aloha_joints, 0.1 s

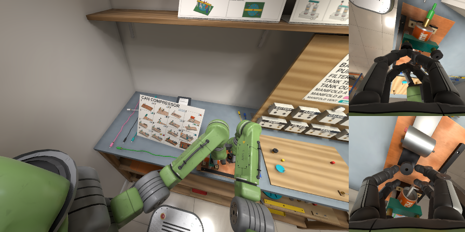R joints 4 -21 74 55 127 138 -82, 477 -225 71, 0 0 -100, -91 -42 0, 32, tips 18 -24 146, 18 24 146, -18 24 147, -18 -24 146. L joints -42 -12 71 60 58 -134 -72, 406 -141 142, 7 -25 -97, 97 23 1, 0, tips 18 4 145, 18 -5 146, -18 -5 146, -18 5 146. Torso joints 765. Base. Camera 107 18 750, 65 15 -74, 23 -97 0
[-0.727, -0.203, 1.231, 1.042, 1.018, -2.341, -1.259, 0.00, 0.018, 0.004, 0.145, 0.018, -0.005, 0.146, -0.018, -0.005, 0.146, -0.018, 0.005, 0.146, 0.069, -0.363, 1.290, 0.961, 2.218, 2.416, -1.428, 0.26, 0.018, -0.024, 0.146, 0.018, 0.024, 0.146, -0.018, 0.024, 0.147, -0.018, -0.024, 0.146, 0.765, 0.000, 0.000, 0.000]

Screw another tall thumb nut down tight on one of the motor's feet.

[-0.722, -0.207, 1.204, 1.052, 1.007, -2.314, -1.280, 0.00, 0.018, -0.013, 0.137, 0.018, 0.022, 0.131, -0.018, 0.019, 0.132, -0.018, -0.019, 0.132, 0.085, -0.422, 1.383, 0.896, 2.258, 2.360, -1.892, 0.26, 0.018, -0.024, 0.146, 0.018, 0.025, 0.147, -0.018, 0.024, 0.147, -0.018, -0.024, 0.147, 0.764, 0.000, 0.000, 0.000]
